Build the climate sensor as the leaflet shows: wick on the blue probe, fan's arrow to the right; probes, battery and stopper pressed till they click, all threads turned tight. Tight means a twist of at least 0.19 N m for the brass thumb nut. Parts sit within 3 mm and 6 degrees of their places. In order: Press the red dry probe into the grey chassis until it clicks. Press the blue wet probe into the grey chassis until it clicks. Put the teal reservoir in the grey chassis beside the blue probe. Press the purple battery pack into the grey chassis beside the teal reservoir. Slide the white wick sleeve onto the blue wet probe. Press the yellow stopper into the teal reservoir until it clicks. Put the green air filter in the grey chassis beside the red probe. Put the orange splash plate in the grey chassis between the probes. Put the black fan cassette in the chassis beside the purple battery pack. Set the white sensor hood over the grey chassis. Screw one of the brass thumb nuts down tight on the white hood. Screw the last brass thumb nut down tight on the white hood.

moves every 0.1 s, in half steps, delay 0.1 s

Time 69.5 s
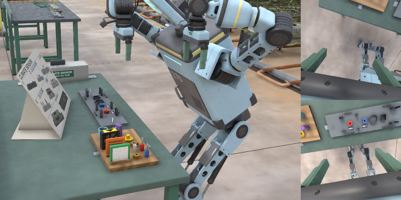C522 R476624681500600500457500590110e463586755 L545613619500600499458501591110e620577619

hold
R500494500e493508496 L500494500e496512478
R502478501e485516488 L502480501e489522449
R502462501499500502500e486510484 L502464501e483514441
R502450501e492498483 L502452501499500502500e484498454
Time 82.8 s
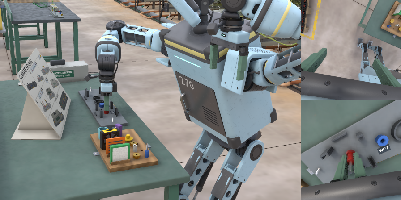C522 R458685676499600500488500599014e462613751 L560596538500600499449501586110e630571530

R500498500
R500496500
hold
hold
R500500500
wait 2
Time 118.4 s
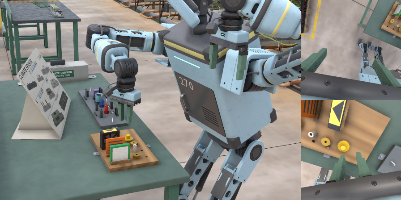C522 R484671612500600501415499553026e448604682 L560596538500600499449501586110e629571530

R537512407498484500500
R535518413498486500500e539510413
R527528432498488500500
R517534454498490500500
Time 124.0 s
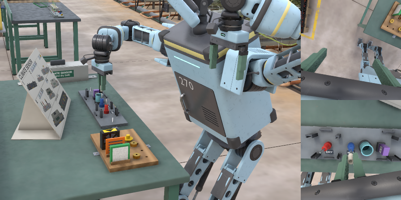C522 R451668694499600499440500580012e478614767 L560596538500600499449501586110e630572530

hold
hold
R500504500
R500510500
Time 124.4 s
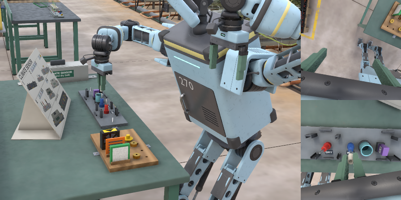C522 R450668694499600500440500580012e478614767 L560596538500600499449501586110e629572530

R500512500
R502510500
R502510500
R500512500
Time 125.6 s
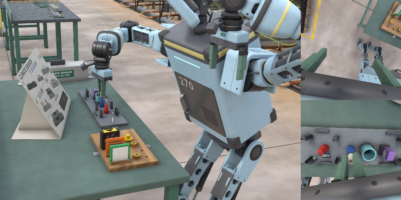C522 R450675694499600500440500580012e478615767 L560596538500600499449501586110e629572530

R500510500
R500508500
R500506500
hold
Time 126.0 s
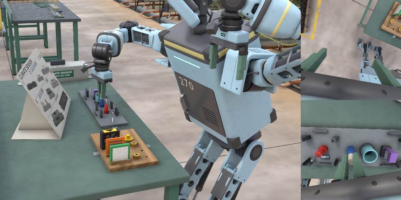C522 R451677694499600500440500580012e478615766 L560596538500600499449501586110e629572530

hold
R500502500500500500511
hold
hold
hold
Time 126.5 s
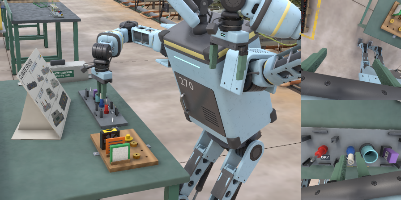C522 R450677694499600500440500580023e478615766 L560596538500600499449501586110e629572530

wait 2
R502470498
R506444488
R517448458
R529468428e443476453
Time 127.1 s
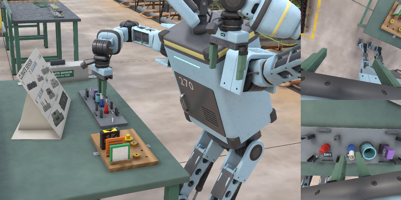C522 R451671693499600500440500580023e477614766 L560596538500600499449501586110e629572530

R535488413e435470437
R535502409500500498505
R539510409500500498500
R539512409
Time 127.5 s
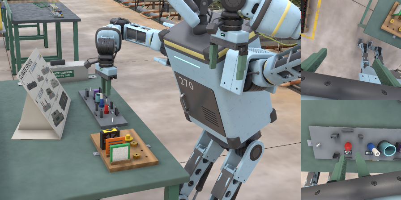C522 R458668676500600500440499580026e464609752 L560596538500600499449501586110e630571530

R539510411e446486405
R537510409e454482397
R537510409
R537512409
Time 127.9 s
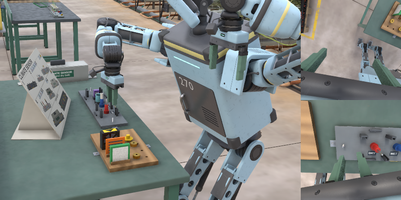C522 R467670656500600501440499580028e451606730 L560596538501600499449501586110e629571530

R537514411
R537510411e486498390
R537512411e492498396
R537512411e500504396
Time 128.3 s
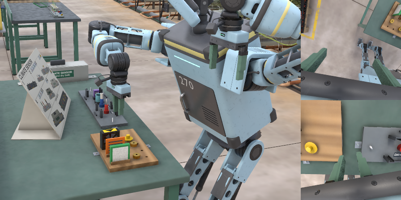C522 R475673635500600501440499580028e446605706 L560596538500600499449501586110e630571530

R537512411e508508398
R535516417e513512408
R529522434e515514426
R521522450
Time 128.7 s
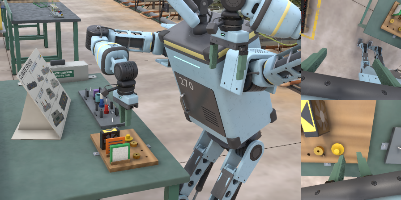C522 R483676616500600501440499580028e448607683 L560596538500600499449501586110e629572530

R510514474
R502506494
hold
hold
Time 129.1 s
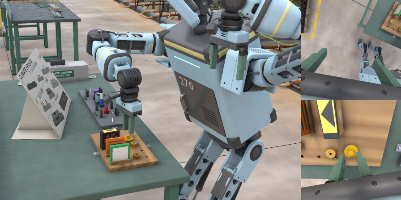C522 R486679609500600501440499580028e449609676 L560596538500600499449501586110e630571530

R500514500
R498530500
R498534500
R500528500
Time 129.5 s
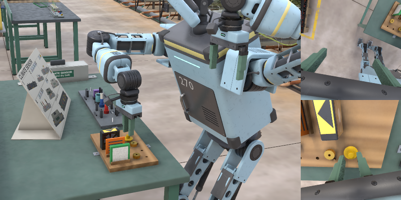C522 R486682609500600500440500580028e449611676 L560596538500600499449501586110e630571530

R502516502
hold
R500500500
R500500500500500500472
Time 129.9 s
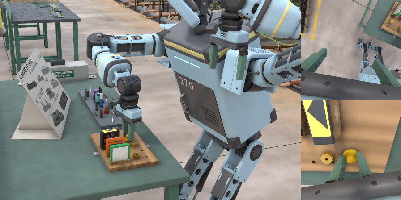C522 R486686610500600500440500580028e449613675 L560596538500600499449501586110e630571530

hold
R500500500
hold
hold
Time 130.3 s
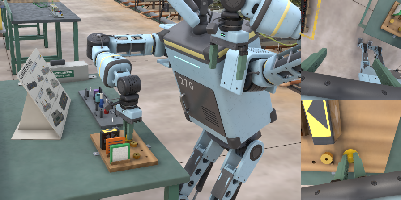C522 R486686610500600500440500580013e449613675 L560596538500600499449501586110e630571530

hold
R496468506
R492440516
R481440544
R471456574
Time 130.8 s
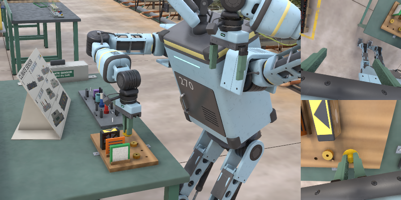C522 R485679611500600500440500580013e449610678 L560596538500600499449501586110e630571530

R463470589e486476602
R461480593e494480604
R462484595
R462486593
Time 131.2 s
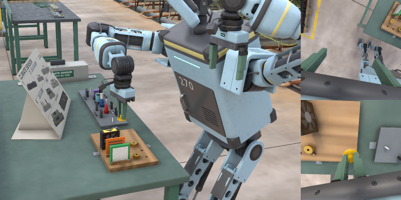C522 R477672629500600500440500580013e446605699 L560596538500600499449501586110e629572530

R462488595
R462486595
R461486593
R461488593e544502609
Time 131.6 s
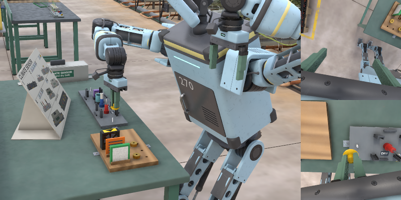C522 R469669650500600500440500580013e450605725 L560596538500600499449501586110e630572530

R462488595
R462488595
R464488595
R461488593
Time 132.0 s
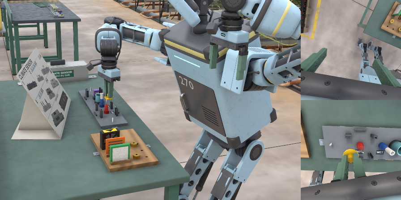C522 R460666671500600500440500580013e461608749 L560596538500600499449501586110e630571530

R461490593
R461494593
R461510591
R465528583
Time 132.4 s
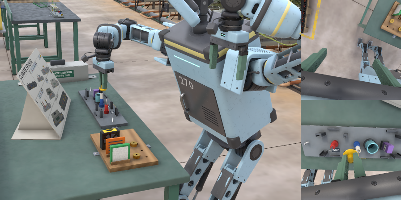C522 R452664692500600500440500580013e477613765 L560596538500600499449501586110e630571530

R477544556e540518525
R488548528e522514512
R494532510e508508504
hold
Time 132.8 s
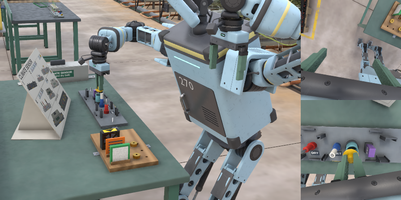C522 R447673705500600500440500580013e486616772 L560596538500600499449501586110e629572530

hold
hold
hold
R500506500
R502512500
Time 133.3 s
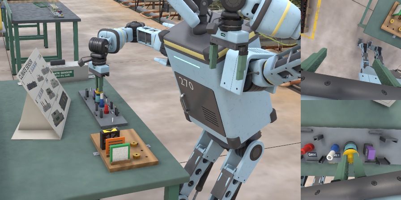C522 R446674705500600500440500580013e486617772 L560596538500600499449501586110e629572530

R502514500
R500514500
R500514500
R500514500
